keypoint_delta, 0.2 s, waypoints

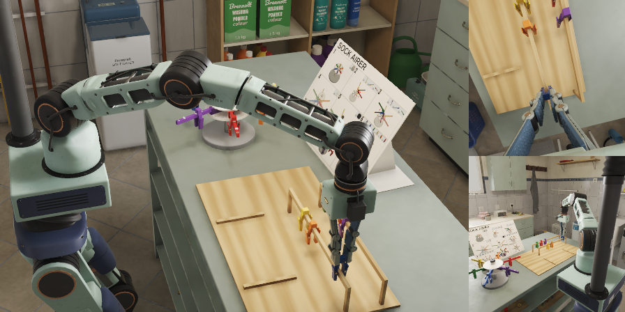R 232 998 1123, 0 100 1, 96 0 27, 14. Base. Camera 1980, 0 55 83, 100 0 0

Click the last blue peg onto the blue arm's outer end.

R482398535512499504485499496 B500501500
